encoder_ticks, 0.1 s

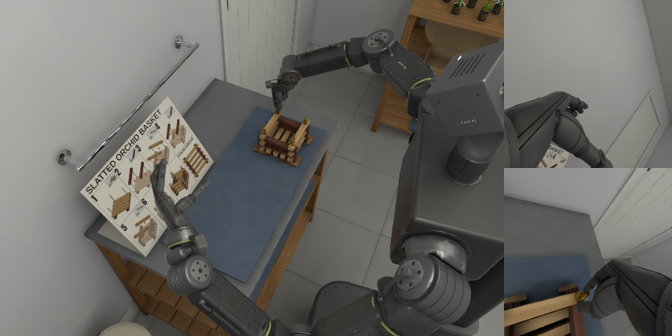R joints 78 64 -109 67 79 -49 70, 525 -508 129, -12 31 -94, 54 -78 -32, 7, tips 13 25 105, 13 54 106, 5 36 62, -8 34 55, -18 32 50. L joints 32 22 -6 100 104 -45 28, 567 115 510, -7 -99 15, -95 2 -30, 81, tips 13 10 103, 18 -89 104, 3 -89 105, -11 -90 102, -24 -88 86. Torso joints 808. Base. Camera 280 551 1195, 19 -57 -80, -95 -30 0
2941,2778,806,2815,2952,1491,2844,7,13,25,105,13,54,106,5,36,62,-8,34,55,-18,32,50,2416,2304,1982,3183,3233,1540,2372,81,13,10,103,18,-89,104,3,-89,105,-11,-90,102,-24,-88,86,808,0,0,2048

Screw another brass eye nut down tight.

2942,2778,806,2817,2945,1490,2855,0,15,30,104,13,50,105,5,36,63,-9,34,56,-18,32,51,2416,2304,1982,3183,3232,1540,2372,81,13,10,103,18,-89,104,3,-89,105,-11,-90,102,-24,-88,86,808,0,0,2048
